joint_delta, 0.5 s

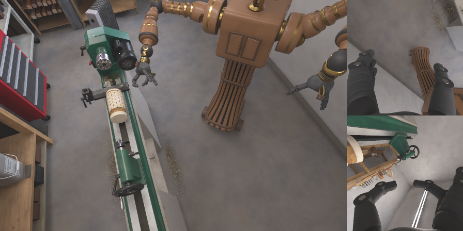R joints -14 92 111 -6 -4 33, 640 -436 823, 93 29 -24, -15 87 48, 32, tips 0 -26 129, 23 103 129, 0 24 130, -23 103 129. L joints -3 147 114 -36 67 -76, 435 371 911, 0 0 -100, 0 -100 0, 126, tips 0 76 145, 23 -74 147, 0 -74 147, -23 -74 147. Torso joints 802. Camera 1146 97 1682, -42 -27 -87, -45 89 -6

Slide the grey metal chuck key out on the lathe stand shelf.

R582275569724301115499t500500500i500500500m500500501r500500500 L500499499500500500500
